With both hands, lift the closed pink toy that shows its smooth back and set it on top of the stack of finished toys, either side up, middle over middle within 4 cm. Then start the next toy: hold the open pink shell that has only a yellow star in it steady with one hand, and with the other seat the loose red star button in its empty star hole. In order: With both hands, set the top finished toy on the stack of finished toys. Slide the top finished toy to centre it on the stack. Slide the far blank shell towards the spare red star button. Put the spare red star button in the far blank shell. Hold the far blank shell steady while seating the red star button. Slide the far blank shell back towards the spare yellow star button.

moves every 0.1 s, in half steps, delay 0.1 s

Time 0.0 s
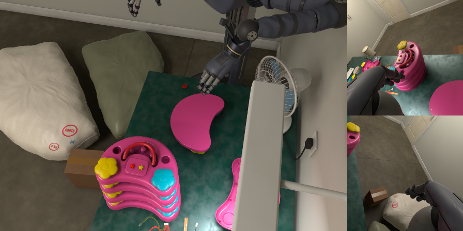C558 R467710513500600500415500448096t515488623i521606624m504606625r487607622l472604602e440665592 L530722426500600500585500552096t515512623i521394624m504394625r487393622l472396602e630673456

hold
Rt507504501i500503499m500501500
Rt537527501i501509496m500509499r500504499
Rt557557487i503525486m500522495r499513495l497504497
Rt548580466i505530479m500538483r497528485l494509493
Rt508585454i504526478m500534480r496530480l490516486
Rt485558465i503515485m501520484l491516485
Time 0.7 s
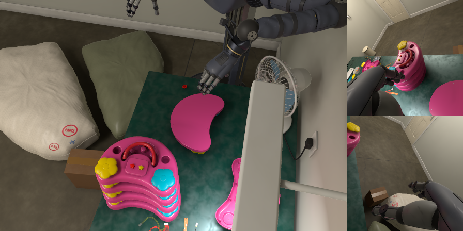C558 R467710513500600500415500448072t575543611i524628612m504632619r486623615l469607601e440665592 L530722426500600500585500552096t515512623i521394624m504394625r487393622l472396602e630673456

Rt480528484m501508492r498509491l494510489
Rt488509496r499504495
Rt492504499l499503497
R499502502497498493500 L491494499497504500500
R497504500495494484500 L480484498493510503500
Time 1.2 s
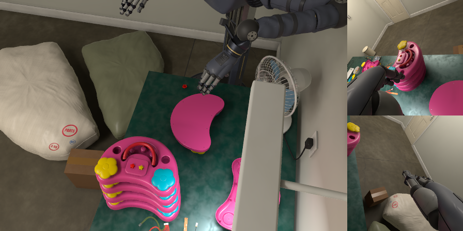C558 R467710513500600500415500448030t558602576i527640601m505653602r483644598l461621588e440665592 L530722426500600500585500552096t515512623i521394624m504394625r487393622l472396602e630673456

R497512500488492472500t500501499l500501498 L461470492486518505500
R498522503481492461500l500500499 L444458489478528506500
R500536503476494455500l500499500 L428448480471538509500
R503548502474496451500 L415440471467544511500
R508556503474496451500t501500500 L408442463464542516500
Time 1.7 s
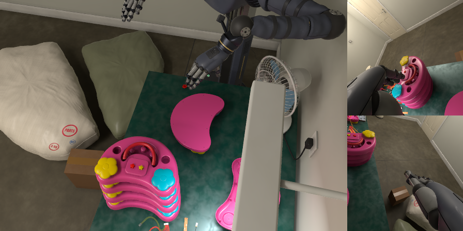C558 R468714513528595488421516441028t556604575i527640601m505653602r483644597l460623585e435678604 L518713423493599485594511532096t515512623i521394624m504394625r487393622l472396602e622681448

R512560504474496454500 L404448455461540519500
R516560505475498457500t499500500 L403452450460534521500
R518560506476500458500t497501500 L401458446461528523500
R521560505477500461500 L402470441462522525500
R524562508478500462500t499501500 L403480437461514526500e428538487
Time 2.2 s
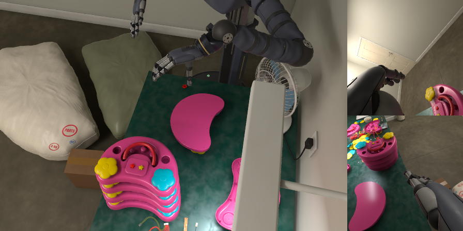C558 R473729513565570469433533433028t556604575i527640601m505653602r483644597l460622585e435702621 L491699409468585459595531491096t515512623i521394624m504394625r487393622l472396602e599700436

R527562507480500463500t501500500i500503496 L403490430458508527500
R533564506481500461500 L406500425457502528500
R540568507481502459500t501500500 L413520419456496530500
R546572508479506458500t502499500 L418536416454490533500
R559576508478512455500t499500500e544574527 L432556421454482536500
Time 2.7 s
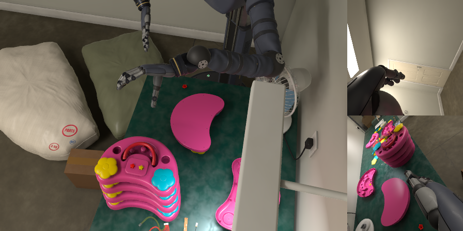C558 R482745514584535459447541426028t556604575i526640601m505653602r483644597l460622585e442721632 L464696389447554435584546470096t515512623i521394624m504394625r487393622l472396602e579712434

R574580507481516452500 L451576432456478537500
R585578502484522451500t499500500 L483586445471474536500
R593572498484530454500e588602512 L520588452493470537500
R588554495487530463500e614606516 L548580454512470531500
R569534493490526476500e632598522 L564560455525472523500
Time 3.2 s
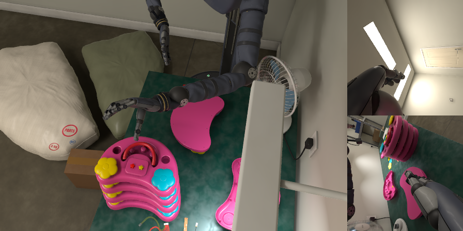C558 R502764514580489441453549427028t555604574i526640601m505653602r483644597l460622585e459745638 L455713370453516413572563472096t515512623i521394624m504394625r487393622l472396602e561738447

R553524492493522483500e632578519 L573542454532474521500
R544522490495522486500e625560512 L580542454542474521500
R541518488495520486500e612544505 L588548453550474519500
R537514487494518488500 L595556460553476519500
R534512487494516491500 L600562468555476520500
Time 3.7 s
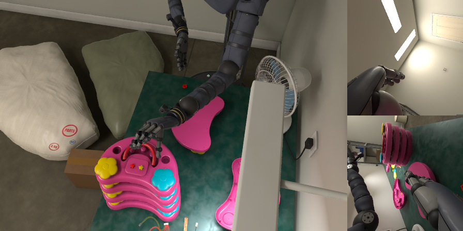C558 R516770511563471428447553434028t555604574i526640601m505653602r483644597l460622585e492764641 L475728358469538413560579513096t515512623i521394624m504394625r487393622l472396602e550752463

R531508488494516491500 L598568480555476520500e448508544
R529508487494514491500 L594572494555480520500e455502534
R525508486494512491500 L589574507556482521500e468502527
R522506486495512494500 L585576519556482521500e480502520
R522504486495512494500 L577578534556486521500e488504521
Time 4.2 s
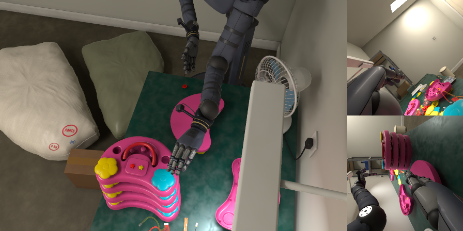C558 R523773507549462422443554438028t555604574i526640601m505653602r483644597l460622585e507769638 L500749356472573437539568561096t515512623i521394624m504394625r487393622l472396602e539755474

R524506488495510494500 L570578546558488522500e494506518
R522506486493510493500 L559578558558490522500e498510520
R518504486493510493500 L549576568557492524500e499512522
R517504487495510494500 L540572581556496526500e498514526
R517504487495508494500 L533564591554498527500
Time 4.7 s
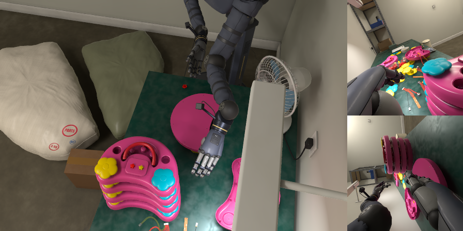C558 R529774503538454420440554441028t555604574i526640601m505653602r483644597l460622585e513771633 L517772371459588478520532593096t515512623i521394624m504394625r487393622l472396602e538757480

R517504487495508494500 L523556598554500527500
R514504488495508494500 L515548602552502528500
R513504489495506494500 L507534592544504524500
R509502491495506496500 L502524578535504520500e516520529
R506504495497504498500 L499514556525504516500e531524525
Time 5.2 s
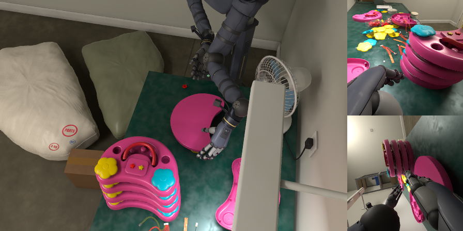C558 R532774500529448420439555443028t555604574i526641601m505653602r483644597l460622585e517773627 L522786399438576519517490598096t515512623i521394624m504394625r487393622l472396602e538761489

R505504496 L499510539517504510500e535522520
R502502497498500499500 L499502519508502506500e523512509
hold
hold
L500500500
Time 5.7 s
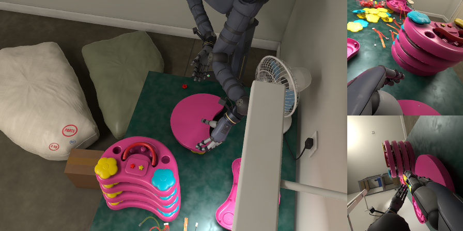C558 R533775499527446420439554443028t555604574i526641601m505653602r483644597l460622585e517773625 L521788408432567530520478596096t515512623i521394624m504394625r487393622l472396602e544765493

hold
R502508501e506508502 L500508500e500508500
R502524501e506522502 L500522500e500522500
R500538500e500536500 L500538500e500536500
R498546499e495542496 L500548500e502542501
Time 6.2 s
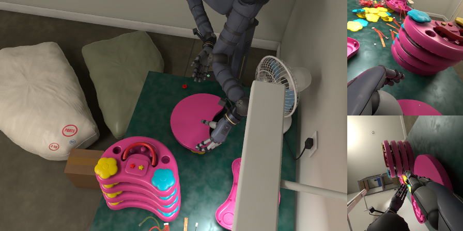C558 R534778499527446420439554443028t555604574i526641601m505653602r483644597l460622585e518775625 L521790408432567530520478596096t515512623i521394624m504394625r487393622l472396602e544767493

R498550499e495542496 L500552500e502544501
R500546500e498542499 L500546500e502542501
R502534501e503540502 L500532500e498540499
R502516501e506530505 L500514500e497528498
R499504502e505512504 L500502500
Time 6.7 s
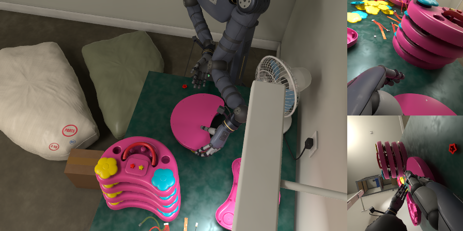C558 R534790499527446420439554442029t555604574i526641601m505653602r483644597l460622585e517786625 L521802408432567530520478595096t515512623i521394624m504394625r487393622l472396602e544779493

Re502500501
hold
hold
hold
Le476488495
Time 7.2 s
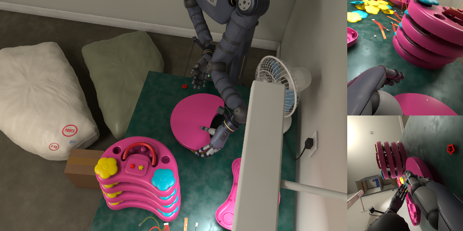C558 R533790499527446420439554443029t555604574i526641600m505653602r483644597l460622585e518788625 L521803408432567530520479596096t515512623i521394624m504394625r487393622l472396602e544780493

Le447472488
Le434460482
Le436456479
Le442452478
Le447448474
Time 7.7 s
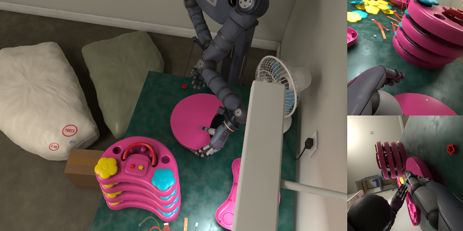C558 R533790499527446420439555443029t555604574i526641600m505653602r483644597l460622585e518788625 L521803408431567529520479596096t515512623i521394624m504394625r487393622l472396602e531773490

Le450446471
Le455446470
Le472462480
hold
hold
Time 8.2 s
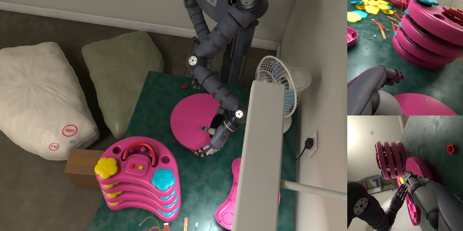C558 R533790499527446420439555443029t555604574i526641600m505653602r483644597l460622585e518788625 L521803408432567530520479596096t515512623i521394624m504394625r487393622l472396602e519759483

hold
hold
R498518496 L502518501e496494495
R497536493 L503536502500498500500e494488491
R498542489500498500500 L504544505e494488491
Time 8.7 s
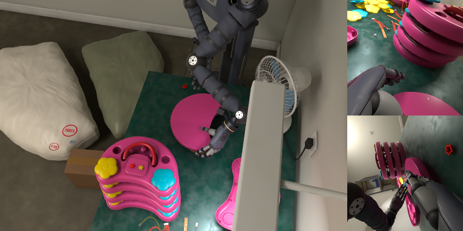C558 R533793499527446420439554443029t555604574i526641600m505653602r483644597l460622585e517788624 L521805409432567530520478596096t515512623i521394624m504394625r487393622l472396602e519759482

R498538486 L503540510500498500500e495488494
R500526483 L502526514e491490499
R501514481 L500512520e489488502
R501504481 L499504522e486488505
R500500480 L500500520e486488505
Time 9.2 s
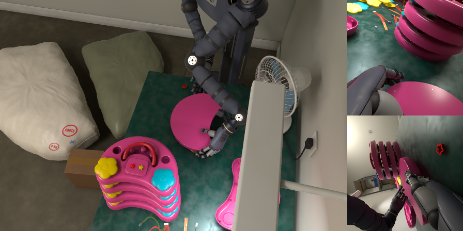C558 R533800494528446420439554442029t555604574i526641600m505653602r483644597l460622585e514789617 L522813412431567529519478596096t515512623i521394624m504394625r487393622l472396602e517756481

R500502480 L500498520e486488505
R500500483 L500500520e488486503
R501498486m498500500 L499502519e489486502
R499496487 L497502518i500506502m500504501e492488501
L497504515i499508503m500507501e493494503
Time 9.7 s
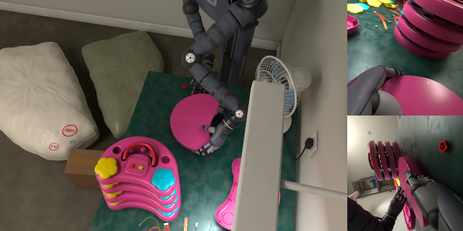C558 R533801491527448419438555444029t555604574i526641600m509654600r483644597l460622585e516789614 L522812415431567527518479596096t515512623i522388621m504388624r487391621l472396602e514752482

R500496490m495498502 Li499510504m500509502r500503501
R501496491m494498503 Li499511504m500510502r500504501
Li499513505m500511503r501505502
Rm493498503 L496504512i499514505m500512503
R501486491m492498503 L496496512i499515505m501513503r501505502e494490501
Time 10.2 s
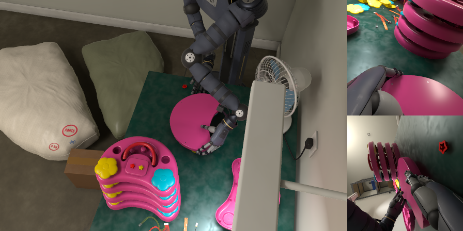C558 R533801490526449418437556445030t555604574i526641600m511655600r483644597l460622585e517789614 L523812416431567527518480596096t515512623i521388622m504389624r487391621l472396602e513751481

R500476490494492498500m488498503 L495488511i499515505m501513502e489480495
R495462486494488498500m490497503r500499502 L498476506504498501500i499515505m501514502r501505501e485466487
R489450482491484499500m490495506r500497504 L504464501504494501500i499514504e482454480
R480438473491480499500i500502497m493493508r501499502 L512454494503488500500m501514502e482436470
R473428466490474500500m494493508r502499502 L518446489503484500500e484420461
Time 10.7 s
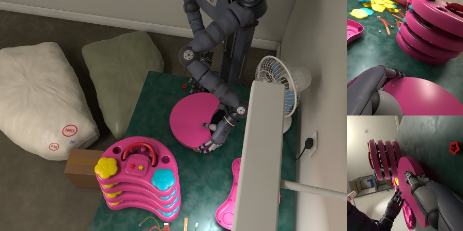C558 R530795489529450418441557444031t555604574i526641600m503659595r480646596l460622585e517789617 L523805414430567524514480597096t515512623i522394624m504391625r488395622l472396602e510744478

R465416457488468499500m496492509r503499502 L526436482504478501500i498511503m501514501r500502500e488404455
R460410449488464499500m497492509 L528430478504474501500e492414467
R461404445488464499500m498492509r503500501 L528426478504474501500m501514501r501501500e492434484
R465398443488464499500m499491509 L526424477504474501500m501515502e490440493
R470394439490466497500m499491509r502499501 L521420478503476502500e494442495
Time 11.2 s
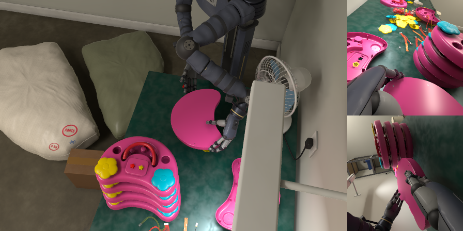C558 R519777480548450427456558431030t555604574i526641601m499657598r483646597l460622585e505788612 L532786405426567506490479597096t515512623i522395624m504392625r487394622l472396602e508722468

R473392438490470497500m500491508r501499501 L514420478503478502500m501515502e492440501
R479388440487472498500m501493507e381452436 L503422475502482501500i497511503e490440507
R482388443487474498500m501494505r500501499e320392401 L493422473502486501500m501515502r501500500e491438509
R486382445487478498500m502494505r499501498e292352401 L484422471503490502500i498509502e498418506
R474388447493484500500m502493507e354348409 L468430469504494501500e501414508
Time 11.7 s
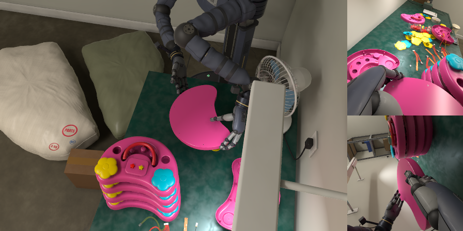C558 R507757466561449439470557423030t555604575i526641601m501657596r484645597l460622585e476777594 L536764396426567491471480593096t515512623i521396625m504393625r488394621l472396602e506706468

R490388453m503492508r498500499e396350415 L460430463i498508502e506410512
R484396451488490496500m504491510r498498501e401328416 L453430463502500501500r500500501e512408514
R474408447490494497500m504491511r497499499e432340423 L439436458i498507502e517418515
R470418446489496495500m504491511r497498501e459360431 L425442453502504501500m502513500r499499500e509448511
R463432446489500495500m503490511r496500498e481380437 L418450453503508502500i499507502e504476508
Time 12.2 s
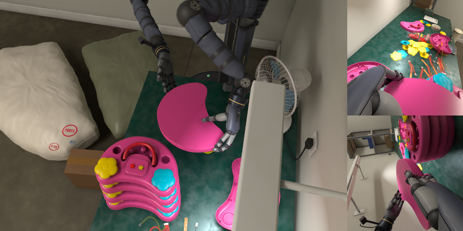C558 R495735452564451441473558423030t555604575i526641601m503656597r485645597l460622585e450744577 L525746383427567489467480592096t515512623i520396625m503394626r488393622l472396602e509683470

R462442447488500496500m503490511r495501497e495398442 L412458454503510502500e503490502
R460450449488500496500m503490512r495502495e507416446 L410466454502510501500e504500495
R460456449488502496500m504490512r494503494e516432447 L408472453502512501500m502514501e504510488
R458466449489502495500r494503493e523450448 L405482454502512501500e507516480
R456474448489502495500m503490512r494503494e529472450 L401488456502512501500e510522473
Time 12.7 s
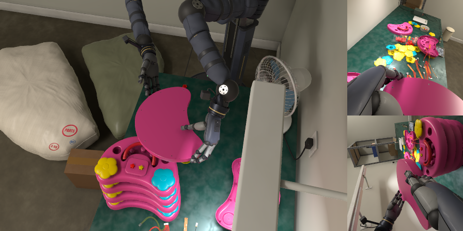C558 R479725439559451436467558425030t555604575i526641601m505656598r483647596l460622585e447722566 L504736368426567494474479594096t515512623i521394624m504394625r487393622l472396602e511681469

R458484449489502495500m500489513r496503493e536490450 L401496456502512501500i499508502e513530468
R460492453488502496500m499488514r502499502e539502449 L405502458502512501500e515540462
R468502459490500497500m498486516e542508452 L413510467500512503500e518542461
R476508465491498496500m494485517r503498504e545514451 L423518474500512503500i500507502e523540465
R487514473491498496500m491485516r502497505e543520457 L436524483m501511501
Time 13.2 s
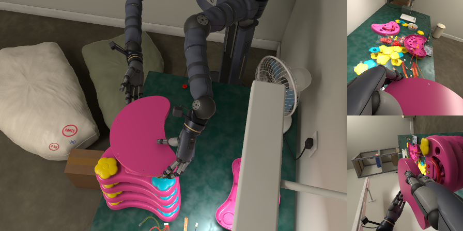C558 R463725428553450431461557428030t555604575i526641601m513656598r481648593l460622585e454719557 L483736355426567500481479596096t515512623i521395624m504395625r487393622l472396602e515689459

R498516479m490486515e544524463 L450526491500508503500
R508516486m494484515 L464524501
R516512492489490495500m493485514 L474520508m501511501
Rm493486513 L479512512m501510501
R522494496m492488511
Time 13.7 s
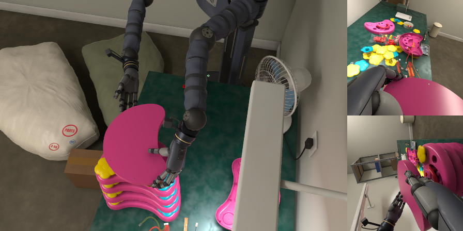C558 R458731424551450429458558430028t555604575i526641601m508652604r482645598l460622585e460723552 L477743350426567502484480597096t515512623i521394624m504395625r487393622l472396602e520697453

Rm492488511 L484500515
hold
hold
Rm497489510
R524488498488490496500
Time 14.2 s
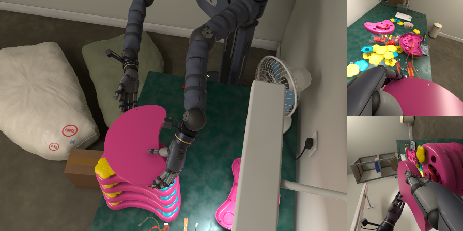C558 R458732424551451429458558430028t555604575i526641600m502652604r482645598l460622585e460723551 L477743350426567501484480597096t515512623i521394624m504394625r487393622l472396602e520698453

R524492498m499489510 L484504515e493510503
R522506496m499489510e520522482 L484518515e492522504
R522522496m499490510e521538481 L484534515e495536504
R521532495m499489511e522550484 L483544513i499509502e496544502
R521534495m499489511e522552484 L483544513e496546502
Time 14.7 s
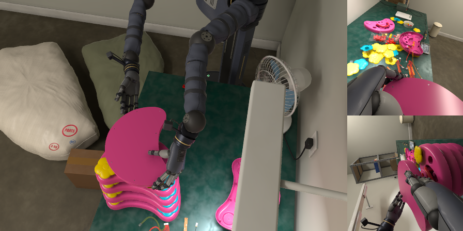C558 R458736424551451429458558430029t555604575i526641600m503654601r482645598l460622585e460727551 L476748351426567502484480597096t515512623i521394624m504394625r487393622l472396602e520702453

R522526496m499489512e520544482 L485536514m501510502e496538502
R524508498m499489511e520526482 L485520517
Rm499488512e521512485 Li499508502
L484498515
Li499508502
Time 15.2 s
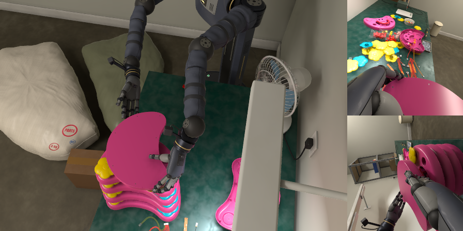C558 R458743424551450429458558430029t555604575i526641600m505654601r483645597l460622585e460734551 L476754351426567502484480597096t515512623i521394624m504393626r487393622l472396602e520710453

Rm498488512 Li499507502m501511501
hold
L485502514
R521494498 L485506514i499506502
R521498498m497487512 L485510514i499506501
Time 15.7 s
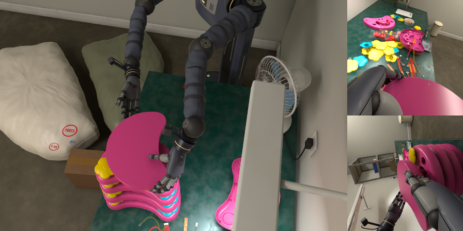C558 R458743424551450429458558430029t555604575i526641600m505654602r483645597l460622585e460734551 L476754351426567502484480597096t515512623i521394624m504394626r487393622l472396602e520710453

R522502496 L485512514
R522502496 L486512512
R522502496 L485512514
R522502496 L485512514
R522504496m495489510 L485514514i500506502m501512501
